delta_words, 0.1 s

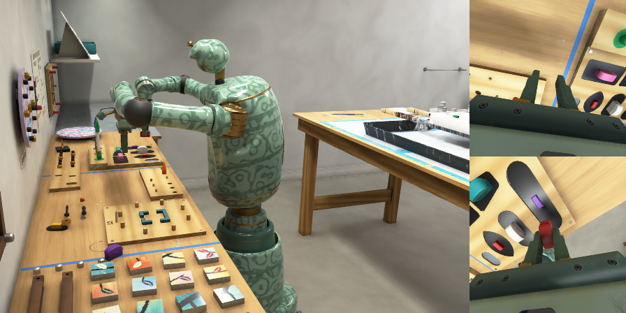R -396 469 1939, -2 100 1, 6 0 100, 18. L -409 450 1598, -2 100 0, -33 -1 94, 30. Base. Camera 557, 1 28 96, 100 -3 0

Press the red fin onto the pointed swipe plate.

R right 19 down 7 near 62 ccw 12 tipright 1 close 18 L left 12 up 2 near 65 tipaway 0 B500500500
